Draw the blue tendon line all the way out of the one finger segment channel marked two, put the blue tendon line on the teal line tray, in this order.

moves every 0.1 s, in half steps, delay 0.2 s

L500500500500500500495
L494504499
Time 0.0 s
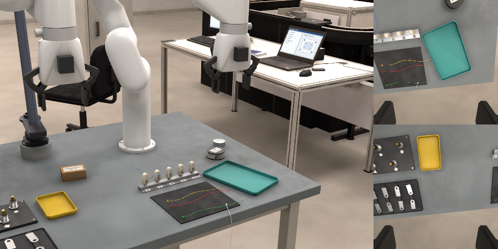C520 R432595534500600500590500544089e334535576 L534601594500600500590500544089e444533651

L483512494500496500481
L463524485502494501500
L439540478504490502465
L422550472504490502500
L414556470505490503460
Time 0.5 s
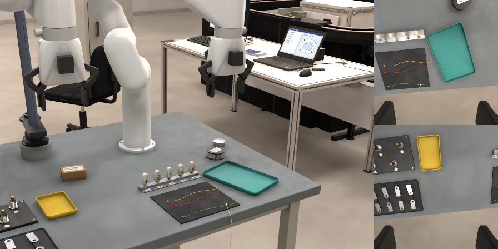C520 R432596534500600500590500544089e334535576 L528604592499600501589500546089e442533651

L413560469509490505460
L413566469510492507460
L422574472512494508460
L430584474515498510463
L444588478519500512500e553488471
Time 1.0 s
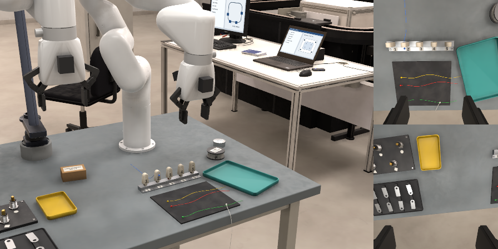C520 R432595534500600500590500544089e334535576 L506620584495600508584500554058e434535652

L461578485519500512500e564490458
L467572485518500514488e559498449
L471566486518500514500e533512431
L471564486520500514500e486534403
L472564488522502514500e458554389
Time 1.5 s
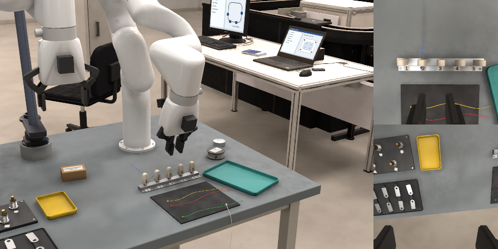C520 R432595534500600500590500544089e333535576 L494641579484596524584500555023e448533644

L477556493518502514500e467552409
L486542497512500511500e485538441
L495522497e498520470
hold
hold
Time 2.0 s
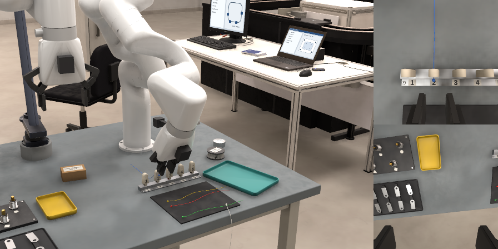C520 R432595534500600500590500544089e334535576 L488655577474588540584500554023e443545620

L500500500
hold
L499504502500500500493
L497512505e490508493
L494522508503500499487e486512488
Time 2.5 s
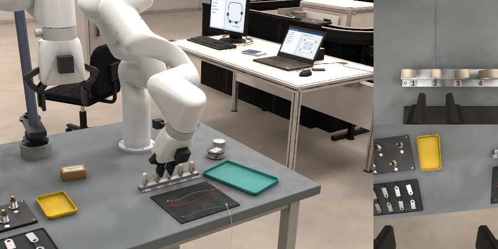C520 R432595534500600500590500544089e334535576 L488655577474588539584500554023e443545620

L491528509e489510490
L493526510e492506494
L495520511e494502499
L496512507e496500503
L496506507e496498503
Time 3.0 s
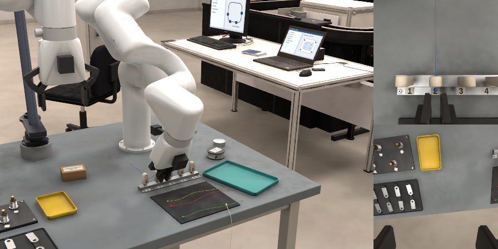C520 R432595534500600500590500544089e334535576 L487661579475588540584499554010e440547618

L496502503
hold
hold
L500500500498500499490
hold
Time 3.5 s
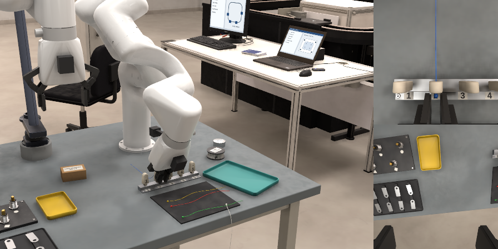C520 R432595534500600500590500544089e334535576 L486662580475588540584499554010e440547618

hold
hold
hold
hold
hold
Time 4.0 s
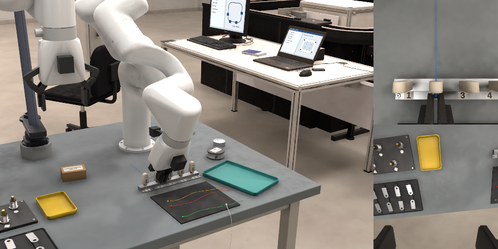C520 R432595534500600500590500544089e334535576 L486662580475588539584500554004e440547619

hold
L505500494
L510498485
L519496471
L527494460
L535486448496500498500
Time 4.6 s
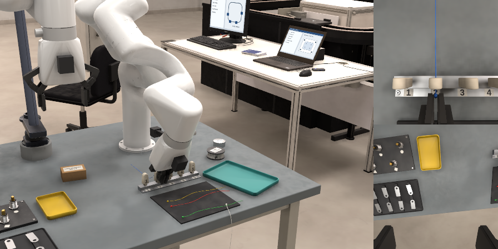C520 R432595534500600500590500544089e334535576 L487662579475588539584500554003e440547617

L540476439491498495500e519512480
L543462432485498490500e516500495
L542452434481500488500e511492505
L540440430478502486500e506486514
L539432437478500486500
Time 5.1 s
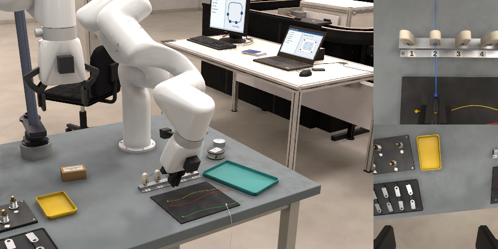C520 R432595534500600500590500544089e334535576 L496657565478591534583499555003e443551611

L534422441478500486500
L532414454479500485500
L534412481480500486500e486478536
L536410509483500489500e485474544
L537416537487500491500e478478543
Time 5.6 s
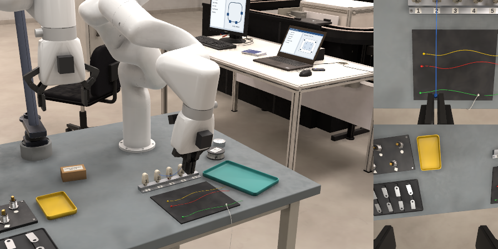C520 R432596534500600500590500544089e334535576 L506638550490598516584500555003e444547616

L539420551490500493500e479480545
L534436565493500496500e486480545
L541448574
L538470580498500499500
L536484579499500497500
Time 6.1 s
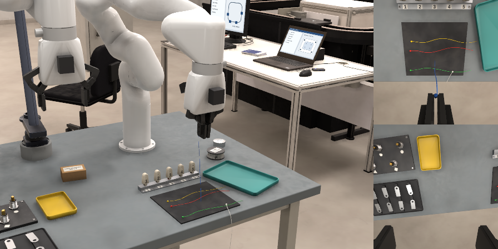C520 R432595534500600500590500544089e334535576 L515617558498600503584500555003e439541629

L532496579499500497500
L531500576
L528504573498500499500
L528504568
L526504565
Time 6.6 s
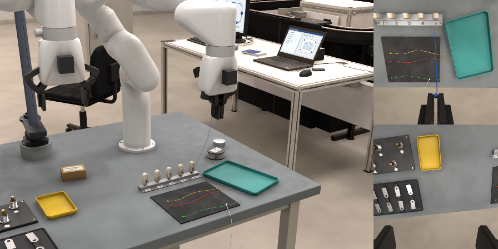C520 R432595534500600500590500544089e334535576 L525612579500600501584500555003e435539635

L526504563
L523502556
L521500551
L515498537
L511500523
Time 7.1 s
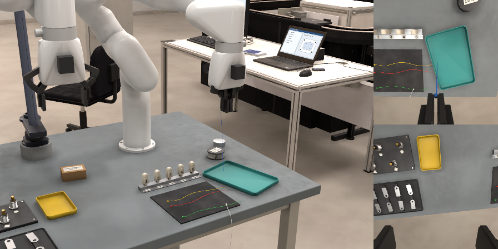C520 R432596534500600500590500544089e334535576 L531613596500600500584500555003e434539637

L504500509
hold
hold
hold
hold
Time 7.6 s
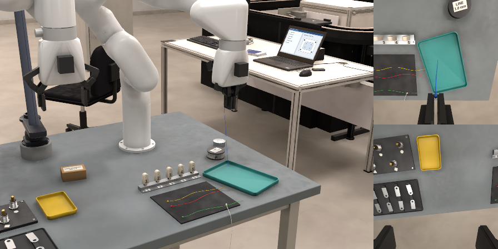C520 R432595534500600500590500544089e334535576 L534613601500600500584500555003e434539637

hold
hold
L503510499
L507522499e505500494
L513546500
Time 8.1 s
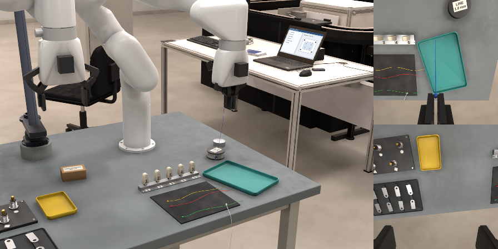C520 R432595534500600500590500544089e334535576 L534613601500600500584500555003e434539637

L521564499
L530578502
L542580501
L548584502
L549582496e605482527
